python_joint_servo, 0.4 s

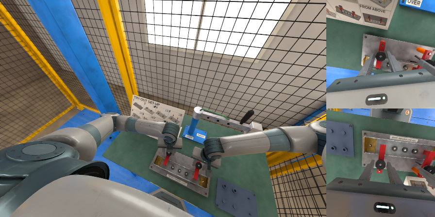R joints 80 23 -123 126 58 -67 -67, 385 -89 963, 0 0 -100, 3 100 0, 47. L joints 43 31 -77 126 49 -101 104, 387 101 963, 0 0 -100, 32 -95 0, 47. Torso joints 939. Base. Camera 129 31 1668, 63 26 -73, 39 -92 0
right.servo_j([1.391, 0.408, -2.141, 2.190, 1.019, -1.174, -1.167])
right.gripper.move(0.047)
left.servo_j([0.743, 0.541, -1.349, 2.195, 0.854, -1.761, 1.823])
left.gripper.move(0.047)
torso.move(0.939)
base.move(0.000, 0.000, 0.000)

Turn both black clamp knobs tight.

right.servo_j([1.401, 0.403, -2.154, 2.190, 1.022, -1.162, -1.231])
right.gripper.move(0.000)
left.servo_j([0.732, 0.538, -1.333, 2.195, 0.853, -1.772, 1.880])
left.gripper.move(0.000)
